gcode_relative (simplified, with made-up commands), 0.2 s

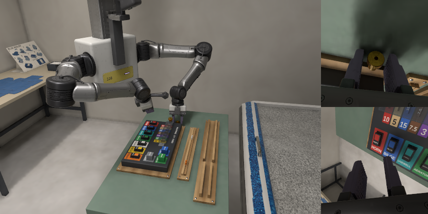R 378 -39 176, -27 53 -81, 72 -45 -53, 30. L 389 167 10, 13 -16 -98, 79 61 0, 35. Base. Camera 1185 -758 705, -64 63 -44, 71 70 -2

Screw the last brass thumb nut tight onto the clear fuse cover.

T2 G91 G1 X0.0 Y0.0 Z0.0 A0.0 B0.0 C0.0 S0.0
